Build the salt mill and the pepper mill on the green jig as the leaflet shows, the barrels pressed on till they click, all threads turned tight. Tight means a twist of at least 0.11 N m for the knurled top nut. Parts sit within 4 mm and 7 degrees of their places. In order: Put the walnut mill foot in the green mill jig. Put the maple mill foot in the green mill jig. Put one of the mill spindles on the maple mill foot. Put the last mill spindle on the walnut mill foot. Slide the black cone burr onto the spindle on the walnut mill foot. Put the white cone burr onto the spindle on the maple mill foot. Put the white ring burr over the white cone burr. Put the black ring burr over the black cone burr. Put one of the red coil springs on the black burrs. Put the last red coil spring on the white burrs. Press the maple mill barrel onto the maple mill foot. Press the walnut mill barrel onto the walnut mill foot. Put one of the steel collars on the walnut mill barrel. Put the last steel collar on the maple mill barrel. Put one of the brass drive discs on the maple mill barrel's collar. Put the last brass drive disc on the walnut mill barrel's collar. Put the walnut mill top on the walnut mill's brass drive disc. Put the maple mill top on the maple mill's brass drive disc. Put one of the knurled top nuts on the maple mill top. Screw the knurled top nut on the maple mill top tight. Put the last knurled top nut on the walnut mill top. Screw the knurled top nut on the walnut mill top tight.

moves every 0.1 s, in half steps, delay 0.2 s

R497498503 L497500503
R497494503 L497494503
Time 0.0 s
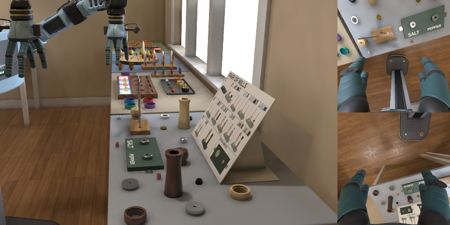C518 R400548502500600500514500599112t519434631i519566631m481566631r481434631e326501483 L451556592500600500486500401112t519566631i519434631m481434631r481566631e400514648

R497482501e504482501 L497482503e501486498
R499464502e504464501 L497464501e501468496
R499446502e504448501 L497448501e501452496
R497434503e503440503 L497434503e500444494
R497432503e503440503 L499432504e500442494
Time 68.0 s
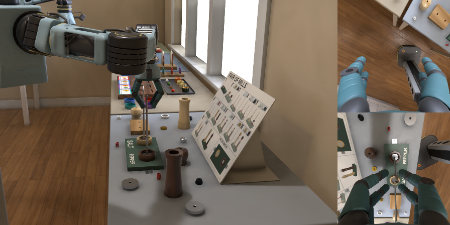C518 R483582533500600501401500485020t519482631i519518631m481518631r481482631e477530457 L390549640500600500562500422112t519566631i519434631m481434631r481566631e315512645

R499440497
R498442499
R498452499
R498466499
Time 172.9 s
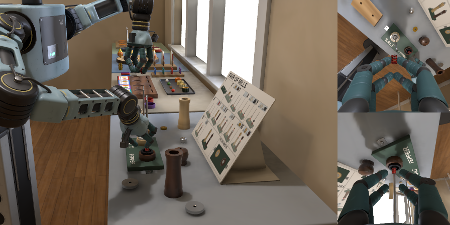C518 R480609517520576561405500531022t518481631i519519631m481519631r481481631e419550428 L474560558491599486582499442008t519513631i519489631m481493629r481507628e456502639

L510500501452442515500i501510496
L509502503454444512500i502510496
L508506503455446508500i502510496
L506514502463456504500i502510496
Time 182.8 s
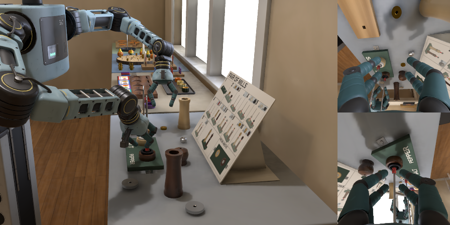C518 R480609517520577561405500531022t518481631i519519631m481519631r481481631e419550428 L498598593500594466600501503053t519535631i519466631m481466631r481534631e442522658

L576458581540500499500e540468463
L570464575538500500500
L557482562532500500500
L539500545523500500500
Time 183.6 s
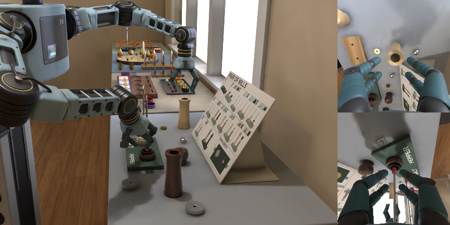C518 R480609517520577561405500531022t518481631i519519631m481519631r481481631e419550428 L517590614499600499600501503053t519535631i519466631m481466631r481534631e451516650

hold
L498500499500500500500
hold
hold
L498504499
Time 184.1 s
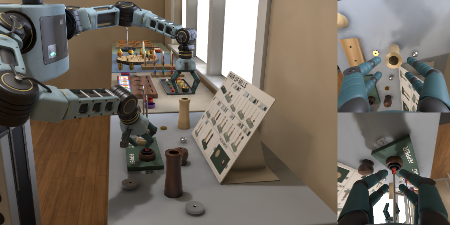C518 R480609517520577561405500531022t518481631i519519631m481519631r481481631e419550428 L518591615500600500600500503053t519535631i519466631m481466631r481534631e452517650

L498512499
L496522501
L496532501
L496538501
L498540499
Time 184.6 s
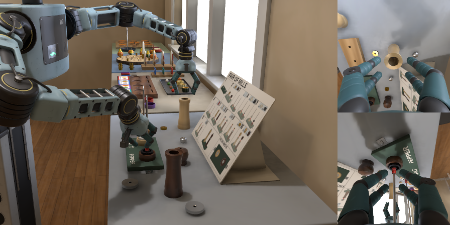C518 R480609517520577561405500531022t518481631i519519631m481519631r481481631e419550428 L518593615500600500600500503053t519535631i519466631m481466631r481534631e452517649

L498534499
L498526499
hold
hold
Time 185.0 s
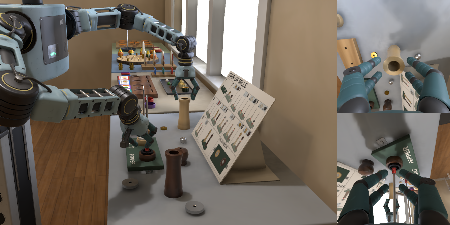C518 R480609517520577561405500531022t518481631i519519631m481519631r481481631e419550428 L517600615500600500600500503053t519535631i519466631m481466631r481534631e453520649

hold
hold
Lt500494500i500506500m500506500r500494500
Lt500496500i500502500m500502500r500498500
Lt500495500i500509499m500509499r500491499
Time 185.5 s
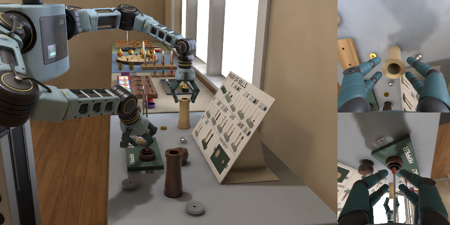C518 R480609517520577561405500531022t518481631i519519631m481519631r481481631e419550428 L517602615500600500600500503053t519535631i519466631m481466631r481534631e453520649

Lt500496500i500504500m500504500r500496500
Lt500495500i500505500m500505500r500495500
Lt500496500i500504500m500504500r500496500
Lt500496500i500504500m500504500r500496500
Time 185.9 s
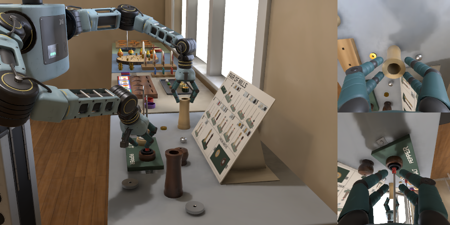C518 R480609517520577561405500531022t518481631i519519631m481519631r481481631e419550428 L517602615500600500600500503041t519529631i519472631m481472631r481528631e453520649

Lt500498500
Lt500492498i500513497m500513497r500487497
Lt500486495i500523492m500522492r500477492
Lt500484494i500525490m500525490r500475490
L498494499
L498488499t499486496m500523491
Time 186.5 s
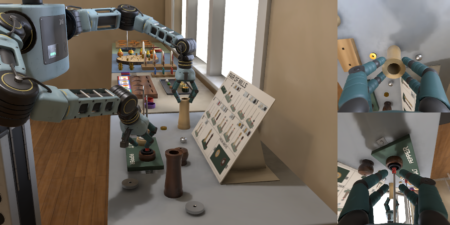C518 R480609517520577561405500531022t518481631i519519631m481519631r481481631e419550428 L517602615500600500600500503030t519523630i519476631m481477630r481524631e453521649

L494472494
L489456488
L478434471
L465416454
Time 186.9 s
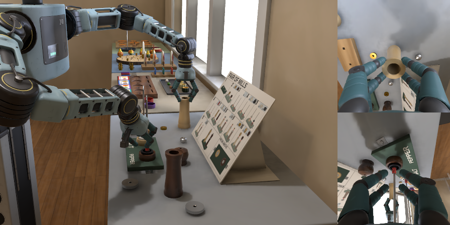C518 R480609517520577561405500531022t518481631i519519631m481519631r481481631e419550428 L517600615500600500600500503030t519523630i519477630m481477630r481523630e453520649

L453400439e488456504
L446392429
L441390425
L440390422
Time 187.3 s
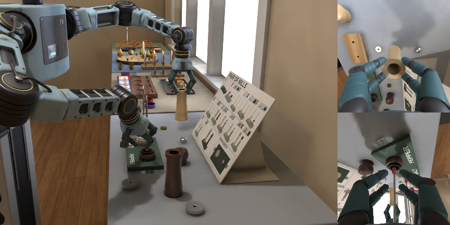C518 R480609517520577561405500531022t518481631i519519631m481519631r481481631e419550428 L513588609500600500600500504030t519523630i519477630m481477630r481523630e451515650

L441390420
L439390420
L438394417
L434398414
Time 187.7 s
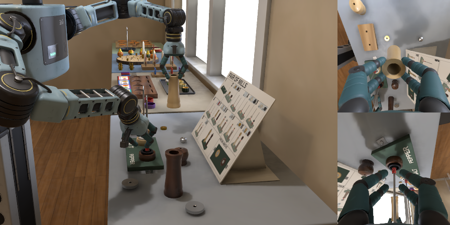C518 R480609517520577561405500531022t518481631i519519631m481519631r481481631e419550428 L504570596501600500600499504030t519523630i519477630m481477630r481523630e450508650

L432404409
L429408406e512444451
L429412404
L429416406
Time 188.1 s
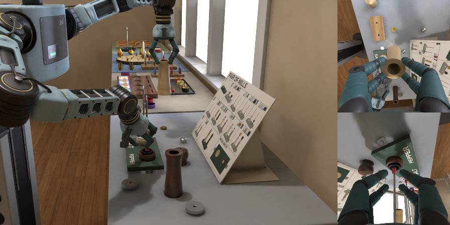C518 R480609517520577561405500531022t518481631i519519631m481519631r481481631e419550428 L494554582501600500600499504030t519523630i519477630m481477630r481523630e451501646

L433426411
L441444425
L457474445
L471506467
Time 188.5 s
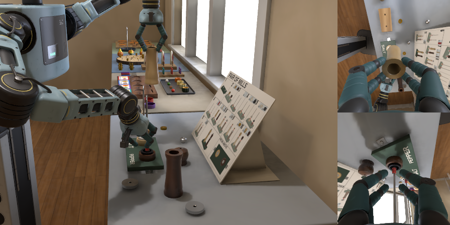C518 R480609517520576561405500531022t518481631i519519631m481519631r481481631e419550428 L484540567501600501600499504030t519523630i519477630m481477630r481523630e453492637

L484534484
L492556493
L496574499
L497588501
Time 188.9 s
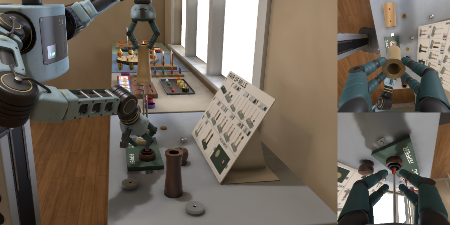C518 R480609517520576561405500531022t518481631i519519631m481519631r481481631e419550428 L478539560500600501600500503030t519523630i519477630m481477630r481523630e454490632

L497598501e516530503
L497604501e516530501
L497606501
L497606501
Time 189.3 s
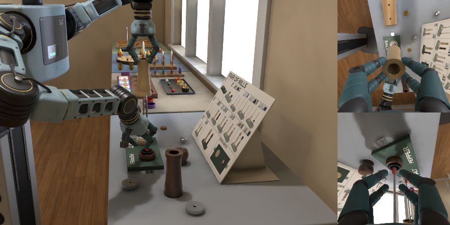C518 R480609517520576561405500531022t518481631i519519631m481519631r481481631e419550428 L478553560500600500600500503030t519523630i519477630m481477630r481523630e456494633

L495608502
L495606502
L495600502
L497590501
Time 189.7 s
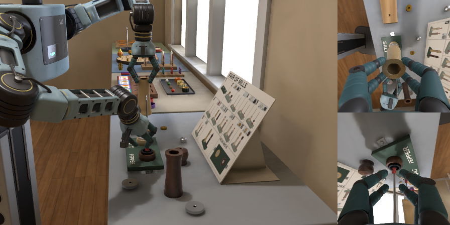C518 R480609517520576561405500531022t518481631i519519631m481519631r481481631e419550428 L478570560500600500600500504030t519523630i519477630m481477630r481523630e460500632

L497568501
L497544501
L497522501
L497508501
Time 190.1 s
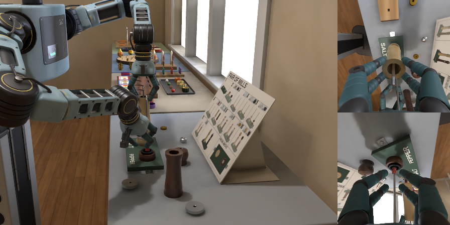C518 R480609517520576561405500531022t518481631i519519631m481519631r481481631e419550428 L478586560500600500600500503030t519523630i519477630m481477630r481523630e463506630

hold
hold
hold
L497500501
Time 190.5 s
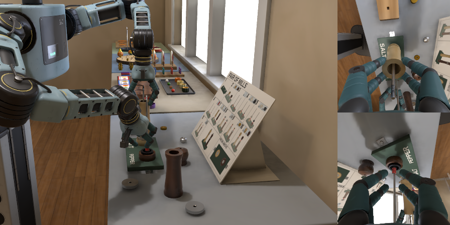C518 R480609517520576561405500531022t518481631i519519631m481519631r481481631e419550428 L478589560500600500600500503030t519523630i519477630m481477630r481523630e463508630

L497504503
L497508503
L499510504e501498498
L499510504
L499510502
L497510501
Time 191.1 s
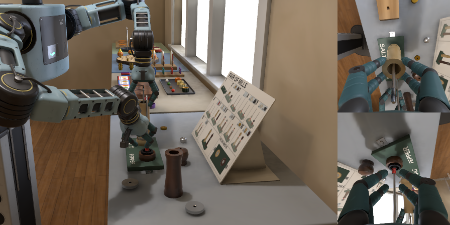C518 R480609517520576561405500531022t518481631i519519631m481519631r481481631e419550428 L478590560500600500600500503030t519523630i519477630m481477630r481523630e463508630

L497510501
L497508501
hold
L497498501
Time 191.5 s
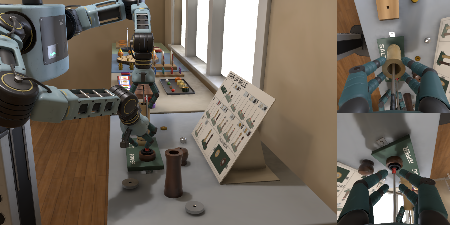C518 R480609517520576561405500531022t518481631i519519631m481519631r481481631e419550428 L478592560500600500600500503030t519523630i519477630m481477630r481523630e464508630

hold
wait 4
Lt500484495i500527488m500527489r500472488
Lt500474489i500540477m500539478r500460477
L497500501t500472487i500542474m500542475r500457474
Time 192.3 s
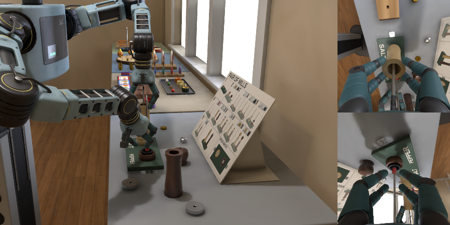C518 R480609517520576561405500531022t518481631i519519631m481519631r481481631e419550428 L478592560500600500600500503030t519523630i519477630m481477630r481523630e464508630

L497504501i500542474m500542474
L497508501
L497514501
L497520501i500542474
L499524502
hold
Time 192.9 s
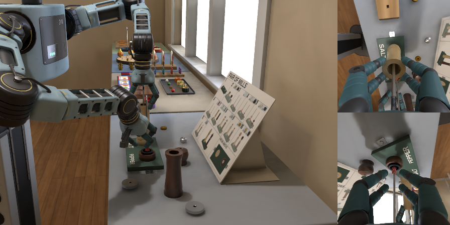C518 R480608517520576561405500531022t518481631i519519631m481519631r481481631e419550428 L478592560500600500600500503028t520522629i519477630m481478630r481523630e464508630

L499518504
L499512504
L499504504
L499498502500500500500
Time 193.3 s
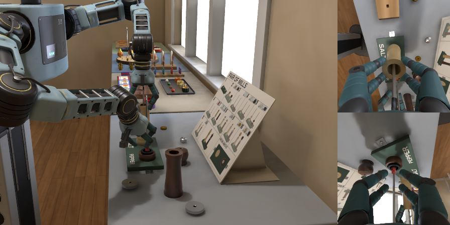C518 R480609517520576561405500531022t518481631i519519631m481519631r481481631e419550428 L478593560500600500600500503028t520522629i519478630m481478630r481523630e464509629

L497496501
hold
hold
hold
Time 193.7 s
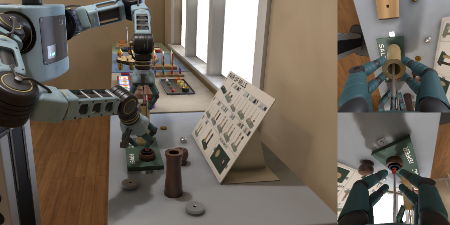C518 R480609517520576561405500531022t518481631i519519631m481519631r481481631e419550428 L478592560500600500600500503028t520522629i519478630m481478630r481523630e464509630

hold
hold
L499498504
hold
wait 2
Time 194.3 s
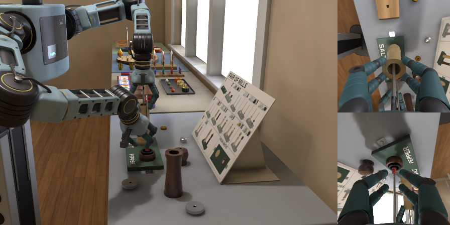C518 R480609517520576561405500531022t518481631i519519631m481519631r481481631e419550428 L478592560500600500600500503028t520522629i519478630m481478630r481523630e464509630

Lt499478490i500535482m500535482r500464481
Lt499491497i500515495m500514495r500485495
Lt500501500i500499500m500499500r500501500
Lt500503500i500497500m500497500r500503500
Lt500504500i500496500m500496500r500504500
Lt499508500i500492500m500492500r500508500
Lt499509501i500492500m500491500r500508500
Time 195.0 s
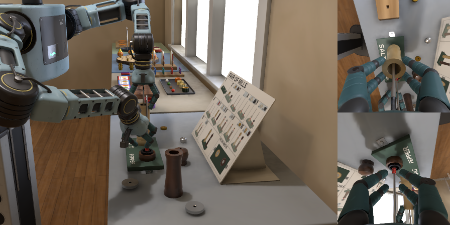C518 R480609517520576561405500531022t518481631i519519631m481519631r481481631e419550428 L478592560500600500600500503034t520525630i519474630m481475630r481526630e463509630

Lt499506502i500495501m500494501r500505501
L497498501t499502501
L497490501
L497478501
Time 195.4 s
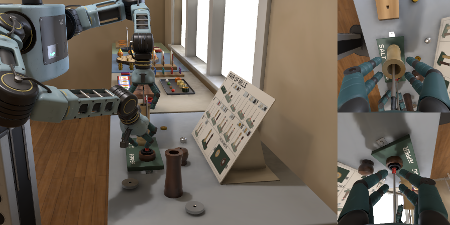C518 R480609517520576561405500531022t518481631i519519631m481519631r481481631e419550428 L478592560500600500600500503050t519533631i519467631m481467631r481533631e463509630

L497460501
L497442501
L499430502
L497424501
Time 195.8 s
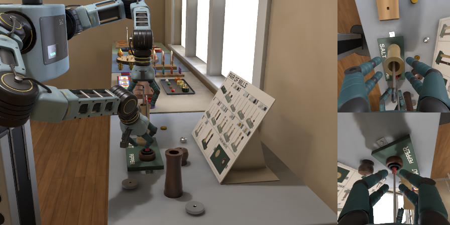C518 R480609517520576561405500531022t518481631i519519631m481519631r481481631e419550428 L478588560500600500600500503050t519533631i519467631m481466631r481533631e463507631

L498422499
L498424499
L497436501
L497450501
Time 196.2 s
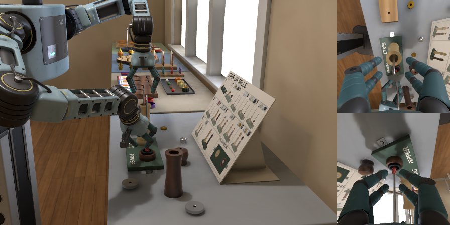C518 R480609517520576561405500531022t518481631i519519631m481519631r481481631e419550428 L478576560500600500600500503050t519533631i519467631m481467631r481533631e460503633

L497470501
hold
hold
hold
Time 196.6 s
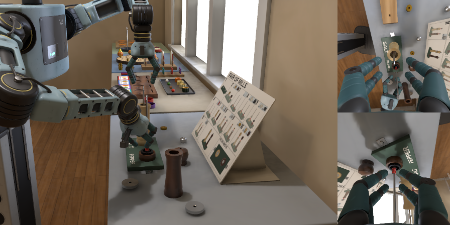C518 R480609517520576561405500531022t518481631i519519631m481519631r481481631e419550428 L478568560500600500600500503050t519533631i519467631m481467631r481533631e459500633

hold
R501494496497500501500t500489500i500510500m500511500r500489500
R506486487493500502500t500485500i500515500m500516500r500484500
R518470472484500505500r500486500
R528456455474500508500
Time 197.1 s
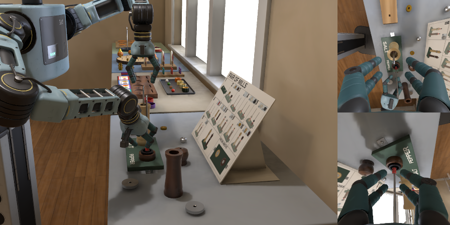C518 R480608517520577561405500531032t518475631i519523631m481523631r481476631e419550428 L478568560500600500600500503050t519533631i519467631m481467631r481533631e459500633

R540444438466500512500
R548440428459500514500i500502500
R553440419457500515500
R558444412455500514500
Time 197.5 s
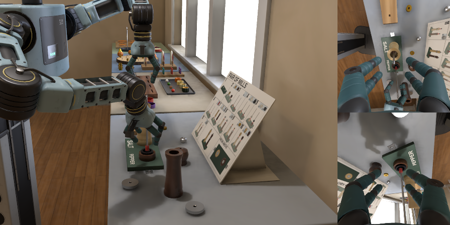C518 R485602509516585549405500531051t518466631i519534631m481534631r481466631e422546428 L478568560500600500600500503050t519533631i519467631m481467631r481533631e459500633

R559450408454500516500
R559454408454500516500
R556458409455500514500
R555466415458500513500
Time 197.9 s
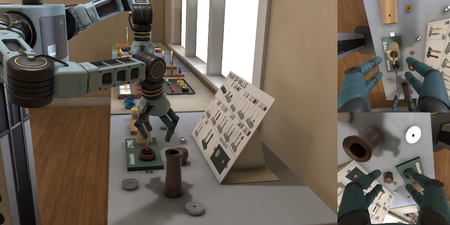C518 R495594494509596527405500531052t518466631i519534631m481534631r481466631e429541431 L478568560500600500600500503050t519533631i519467631m481467631r481533631e459500633

R543484430464500511500
R532500450472500507500 L497498501
R519512470482500504500
R508514484
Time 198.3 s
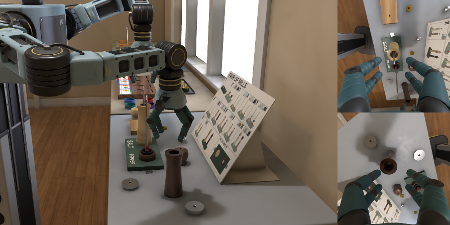C518 R503589481501600506405499531052t518466631i519534631m481534631r481466631e437536436 L478568560500600500600500503050t519533631i519467631m481467631r481533631e459500633

hold
R499506497
hold
hold
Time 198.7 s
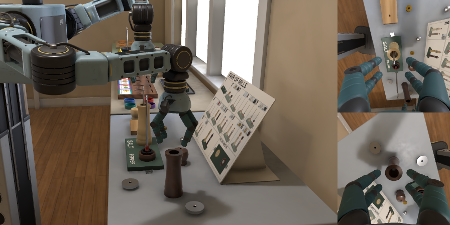C518 R505591478500600500405500531052t518466631i519534631m481534631r481466631e439536438 L478568560500600500600500503050t519533631i519467631m481467631r481533631e459500633

hold
hold
R497498501
hold
R497498503
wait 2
R499498502
hold
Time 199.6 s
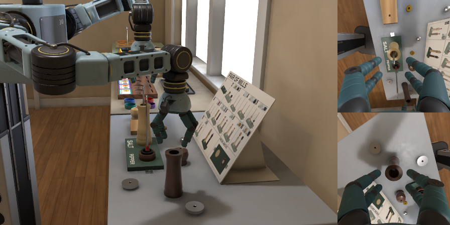C518 R505591478500600500405500531052t518466631i519534631m481534631r481466631e439536438 L478568560500600500600500503050t519533631i519467631m481467631r481533631e459500634

hold
R497504501
R497510501
R497522501
R497532501
